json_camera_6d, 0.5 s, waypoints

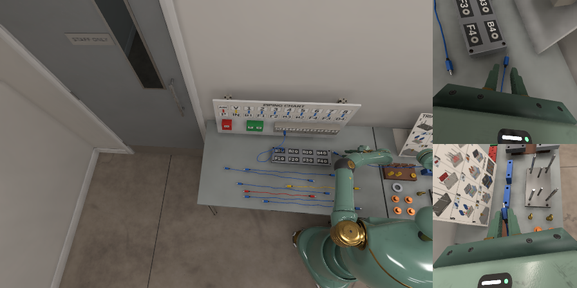R 1098 99 1238, 74 16 65, 17 90 -41, 13. L 779 61 1496, -49 -3 87, 56 -78 28, 25. Base. Camera 1520, -8 -40 -91
{"right": {"position": [1.098, 0.099, 1.238], "rotation": [0.650, -0.415, -0.636, 0.170, 0.896, -0.410], "gripper": 0.013}, "left": {"position": [0.779, 0.061, 1.496], "rotation": [-0.668, -0.627, -0.400, 0.560, -0.778, 0.284], "gripper": 0.025}, "base": [0.000, 0.000, 0.000]}

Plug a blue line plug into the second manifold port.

{"right": {"position": [1.098, 0.099, 1.238], "rotation": [0.650, -0.415, -0.636, 0.170, 0.896, -0.410], "gripper": 0.000}, "left": {"position": [0.779, 0.061, 1.496], "rotation": [-0.669, -0.627, -0.400, 0.560, -0.778, 0.284], "gripper": 0.025}, "base": [0.000, -0.020, 0.002]}
